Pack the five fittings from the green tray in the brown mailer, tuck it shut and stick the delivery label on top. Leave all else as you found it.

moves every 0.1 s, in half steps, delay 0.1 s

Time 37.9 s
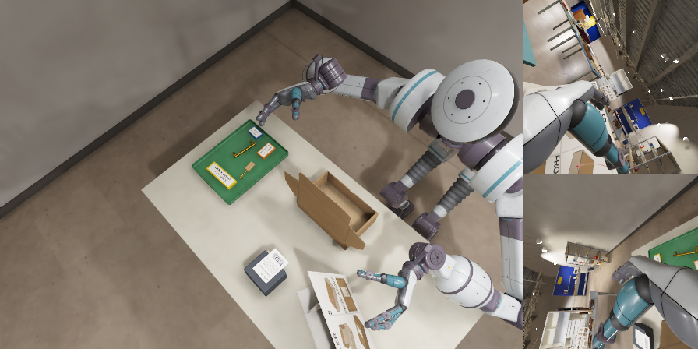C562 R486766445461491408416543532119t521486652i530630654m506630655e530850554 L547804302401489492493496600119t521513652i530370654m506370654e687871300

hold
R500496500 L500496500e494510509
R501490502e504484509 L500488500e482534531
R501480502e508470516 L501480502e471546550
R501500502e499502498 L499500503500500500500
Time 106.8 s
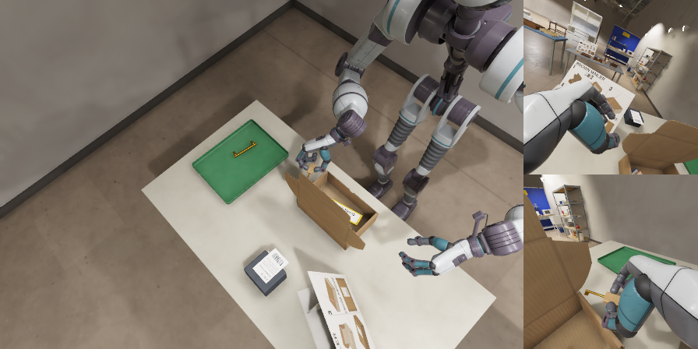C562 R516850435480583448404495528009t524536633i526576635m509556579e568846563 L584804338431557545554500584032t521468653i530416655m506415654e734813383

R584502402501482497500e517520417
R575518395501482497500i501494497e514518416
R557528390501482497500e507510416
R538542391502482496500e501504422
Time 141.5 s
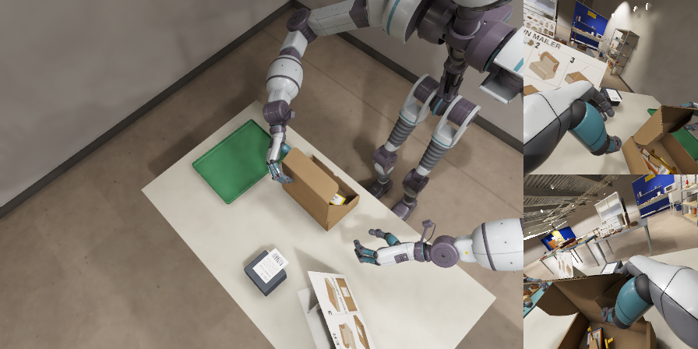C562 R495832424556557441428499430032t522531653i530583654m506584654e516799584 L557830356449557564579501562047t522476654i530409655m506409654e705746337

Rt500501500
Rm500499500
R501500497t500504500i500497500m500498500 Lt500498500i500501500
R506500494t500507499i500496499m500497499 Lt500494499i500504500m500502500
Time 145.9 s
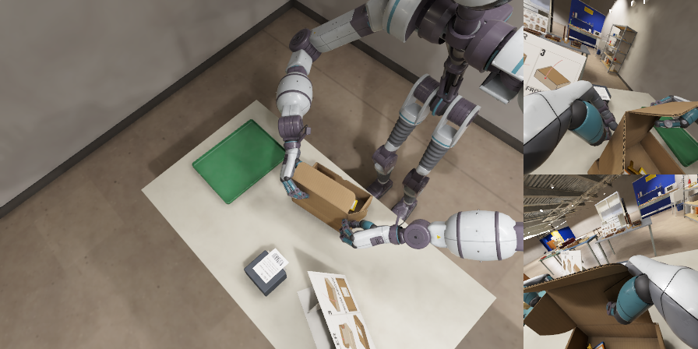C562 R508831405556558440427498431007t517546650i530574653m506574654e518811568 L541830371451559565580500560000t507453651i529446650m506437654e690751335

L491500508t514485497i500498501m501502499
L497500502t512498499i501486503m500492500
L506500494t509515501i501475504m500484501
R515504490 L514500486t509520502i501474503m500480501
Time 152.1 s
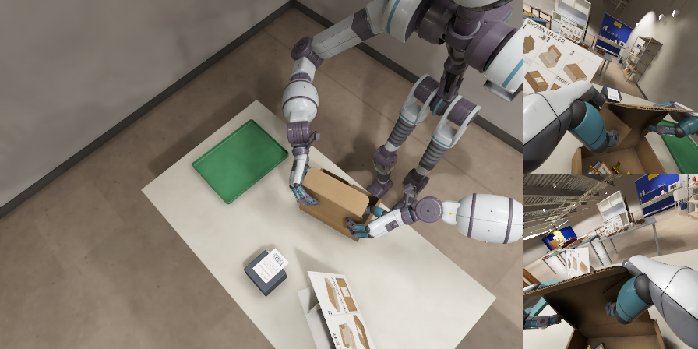C562 R516831398557557441429498430008t517545651i530572654m506574654e519816562 L549829377436557551561498579021t522462651i530421653m506421653e706768342

L496500501t499494499i500508499m501506500
R499502498500502500500 L494500499502502499500t499493498i500508498m501505499
R497502499500508500500 L488500496502508499500t499492498m500505499
R493502500500512500500 L480502492500512500500t500492498i500507498m500505499
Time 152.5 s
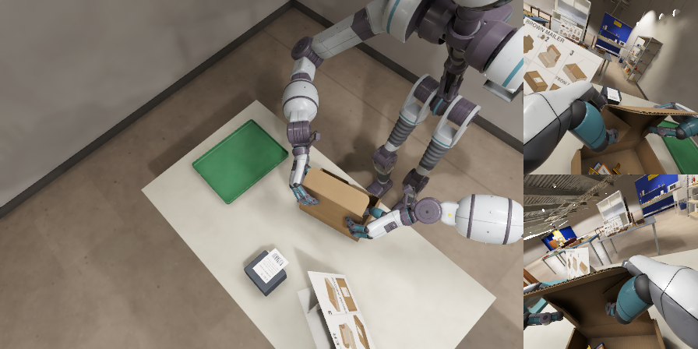C562 R516831398556558440428498431008t517545651i530572654m506574654e519816562 L548829376436557552561497579013t522459651i530426652m506426653e705767341

R491502501500516500500 L474500486500516500500i500505499
R489502502500518500500 L472500483500518500500t500499501i500502501m500500501
R489502505500520500500 L472500483500518500500t499502501i500500501
R489502505500520500500t503508498i500495498m500496498 L472500483500518500500t500500501m500500501
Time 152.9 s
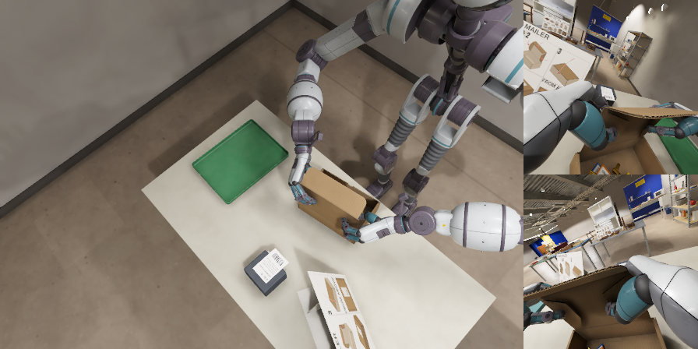C562 R514831398549558435421499439008t517545651i530572654m506574655e524821562 L543829374443557559571497571007t521457651i530430652m506429653e699763339

R492502506500518500500t501503499i500498499m500498499 L476500485499516498500t500499499i500501499m500501499
R490500507500514500500t500499500i500501500m500500499 L480500487499514498500i500500499m500501499
R488500508502508499500m500501500e508504504 L489500491t500499499i500500499m500499499
R489498509502504496500t500499500i500501500e494490509 L497500492500504500500i500499500
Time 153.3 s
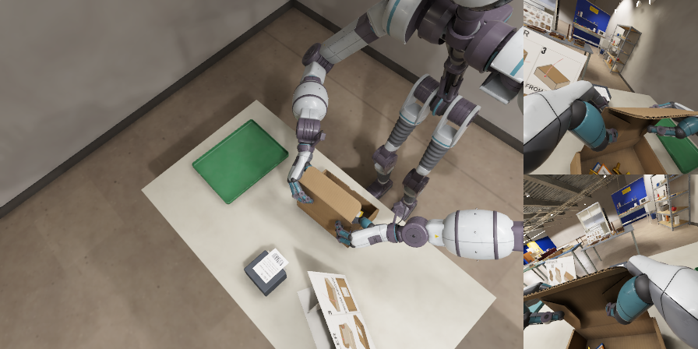C562 R512832399542557430414499448010t517544651i530573654m506576655e531827562 L538829371450557565578497563009t521459651i530429652m506430652e690754335

R491496511502500496500t500499500m500501500e488486510 L505500497t500500499i500499500m500498500
R493498512502498499500t500497500i500503500m500503500 Lt500502499i500497500m500497500
R495498511502496499500t502492501i500508500m500508500 L506502498t500508501i500491501m500490501
R495498511502494499500t503486501i499514500m500512499 L506500498t500515501i500484501m500482501
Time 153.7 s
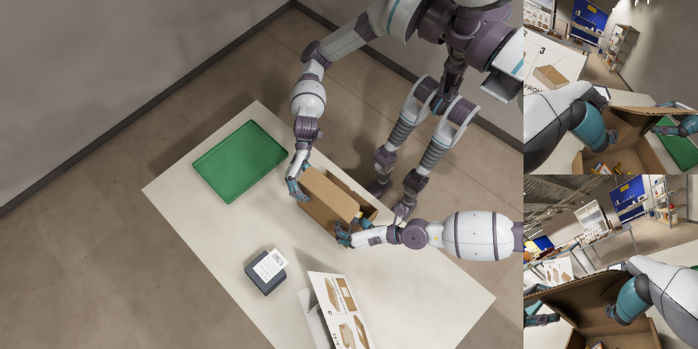C562 R510831402543558431415501448017t517540651i530576654m506579655e529825564 L539829371450557566579497562016t521462651i530425652m506426652e689752335

R495500511502494499500t505481501i499517499m500514498 L508500497t500520502i500481502m500482502
R496500508499494498500t505478500i500514500m500511499 L507502500t501523501i500485501m500485501
R496500508500494500500t504479500i500510501m500509501 L507502500t501519500
R495500511500492500500t503484499i500504501m500504501 L509500499t501513499
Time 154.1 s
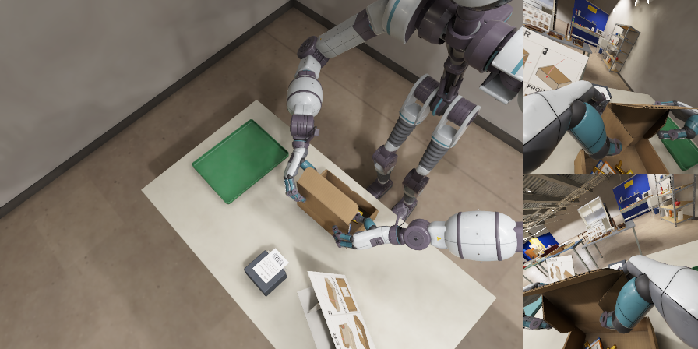C562 R509831404547557433417502444056t522518653i530595654m506594654e526821567 L541829370450557566579497562060t521485653i530405654m506406654e690752335

R495500511500492500500t500496500 L509500496m500498500
R493502512500492500500t498506501 L510500493t500501500
R490502514500490500500t497510501 L511500491t500497501
R482500517499490498500t498510501 L511500488t500492501
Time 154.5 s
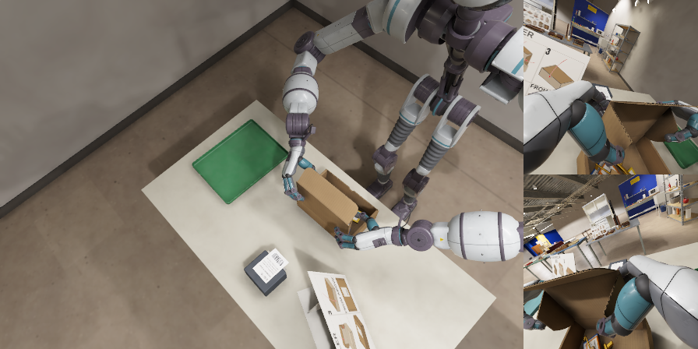C562 R509831406550558436421502439066t523511653i530597655m506597654e523816569 L543829369450557566579497562070t522494652i530403654m506403654e692751335

R477502520499490498500t498509500 L513500484t500491501
R475502524500490500500t498504500i500498500m500499500 L517502482t500492500
R471502529500490500500t499507499i500493499m500496499 L521500474
R469502533502492499500t500513499i500488499m500493499 L525500469t500497500
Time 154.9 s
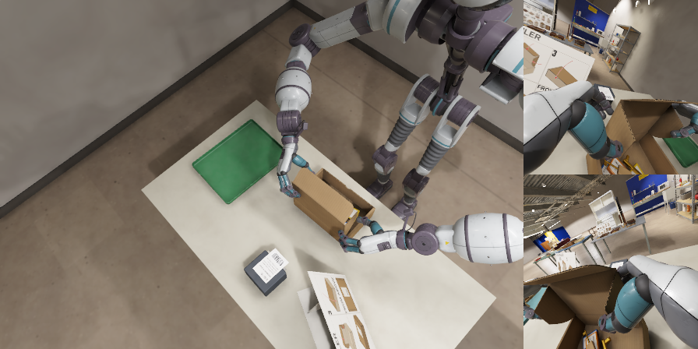C562 R504831411555557439425502434063t522516653i530599655m506598655e518809573 L546830366450557566579497562061t522484653i530403654m506403654e694749335

R467502534502494499500t501516498i500487498m500492498 L532500462t500497500
R465502535500496500500m500492499 L536500457
R467502536t500510499i500493499m500495499 L538500456
R470500534t500503500i500499500m500498500 L539500457
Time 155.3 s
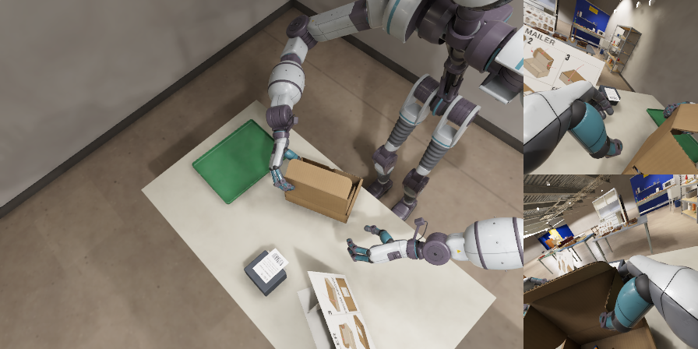C562 R497831418557557441428502431049t523522652i530590653m506594654e515802578 L553829357450557566579497562058t522481653i530403654m506403654e699744336

R478500524t500500501i500503501 L530502466
R486500514t500499501i500503501m500501501 L519500478
R493500507t501498500i500502500 L509502489
Ri500502500
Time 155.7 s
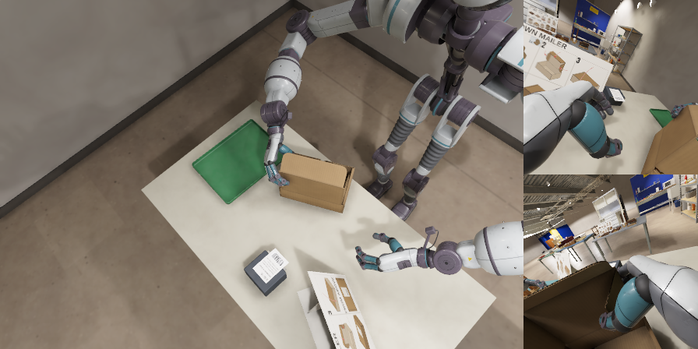C562 R493831423557557441428502431054t522519653i530593654m506595655e515799582 L559829351450557566578497562058t522481653i530403654m506403654e702740336

Rt501502500i500498500m500496500
hold
Rt500501500i500499500m500498499 L499500503t499499500i500501500m500501500
Ri500501500m500500499 L505506516501498504500t499495500i500505500m500505500
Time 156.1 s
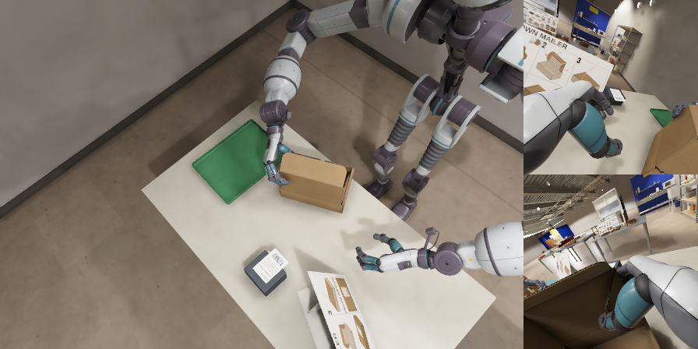C562 R493831423558557442428502431053t522519653i530592654m506594655e515799582 L559829351450557566579497562058t522481653i530403654m506403654e702739336

R501502502t500499500i500502500m500502500 L513510530501496509500t500492500i500508500m500508500
Ri500502500 L517512532501496509500t500490500i500510500m500511500
Rt500499500i500503500m500502500 L514508524500496507500t500498500i500501500m500501500
Rt500498500m500502500 L511508524500496507500t500502500i500499500m500500501
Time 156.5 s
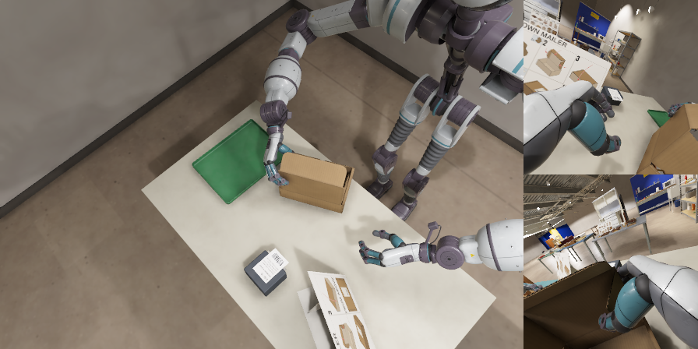C562 R493831423557557442428502431056t522518653i530594654m506596655e515799583 L561831356446554565577501563040t521473653i530412654m506412654e708748338

R500502500t500496500i500505500m500504500 L510510522500496507500t500500501i500502500m500502500
R501500502t500494500i500508500m500507500 L508508523501498509500t500496500m500505500
Rt499491500i500510500m500510500 L508506523503498508500t500495500i500504500
Rt499490500i500511500m500511500 L510508522502496506500t500494499i500502500
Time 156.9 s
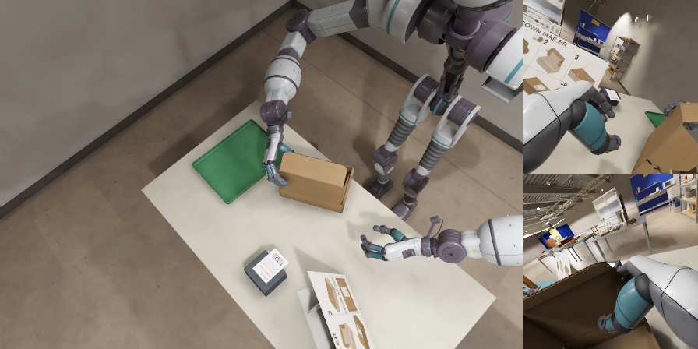C562 R493831423557557442428502431067t522514653i530601654m506601655e515799583 L563833361443551564576505565038t521472654i530414654m506414655e715758342

Rt499489500i500511500m500511500 L510508522500496507500t500499500i500500501
R501502502t500489500i500511500m500511500 L511510524500496507500t500497500i500501500m500501500
Rt500492500i500509500m500508500 L511508524502496506500t500501500i500501500m500499500
L509508525502496506500i500501500m500499500
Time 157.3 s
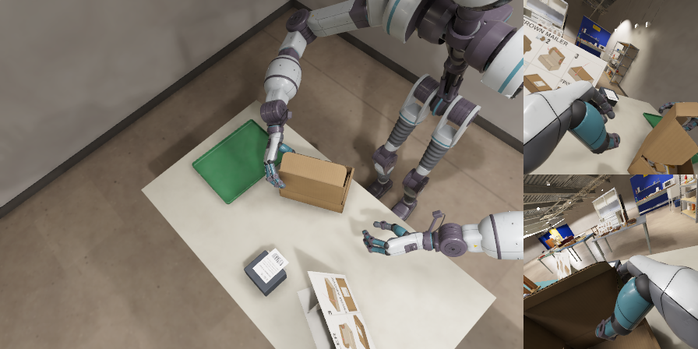C562 R494831424558557442428502431094t521500653i530615654m506615655e515799583 L565834366439549562574508567033t522469653i530415655m506415654e722768348

L508506526502496506500t500501500
R501500502 L510508527502496506500i500499500
L509508528500498507500
L509508528500498507500m500501500
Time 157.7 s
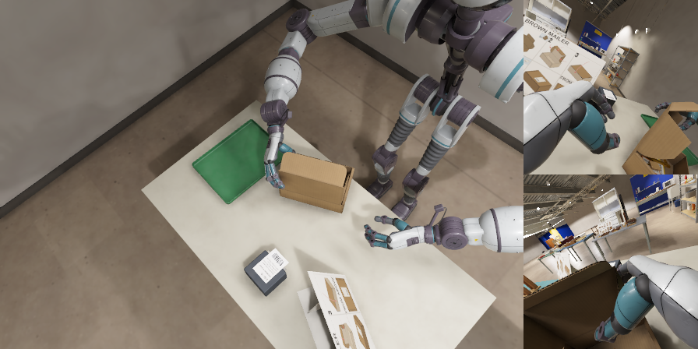C562 R494831424558557442428502431100t521497653i530618654m506618655e515799583 L567836371435546561572510569035t521469653i530415655m506414655e728778354

L509506528502496506500
R501500502 L509508528502496506500
L510508527502496506500
L510508537502496506500
